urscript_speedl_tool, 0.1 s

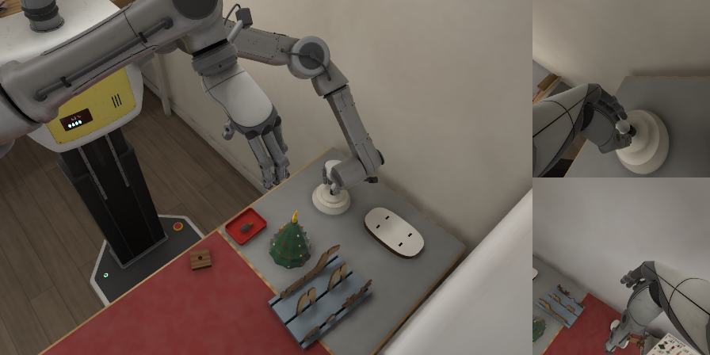R -9 461 419, 0 100 0, 67 0 -74, 104, tips 9 -10 133, 25 112 135, 7 113 135, -11 113 131. L 253 1032 784, 1 100 0, 9 0 -100, 27, tips 15 -29 134, 24 -72 135, 7 -72 135, -11 -73 132. Base. Camera 1111, 2 78 62, 100 -2 0

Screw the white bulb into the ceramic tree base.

speedl(in_tool([0.000, 0.000, 0.000, 0.00, 0.00, 0.00]), a=5) # right
rq_move(0) # right
set_thumb([0.000, 0.000, 0.000]) # right
set_index([0.000, 0.000, 0.000]) # right
set_middle([0.000, 0.000, 0.000]) # right
set_ring([0.000, 0.000, 0.000]) # right
speedl(in_tool([0.000, 0.000, 0.000, -0.02, -0.01, -2.00]), a=5) # left
rq_move(189) # left
set_thumb([0.000, 0.000, 0.000]) # left
set_index([0.000, 0.000, 0.000]) # left
set_middle([0.000, 0.000, 0.000]) # left
set_ring([0.000, 0.000, 0.000]) # left
set_base([0.000, 0.000, 0.00])
